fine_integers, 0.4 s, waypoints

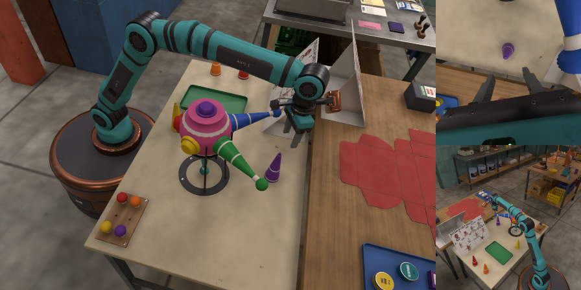R 654 -629 224, -4 -4 -100, 14 99 -4, 59. Base. Camera 178 -1126 928, 25 59 -77, 94 -33 6
65384,-62856,22422,-2214,-30982,652,5906,0,0,0

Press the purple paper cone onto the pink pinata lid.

63160,-63027,19822,-2632,-31271,-57,5872,18,-85,-4
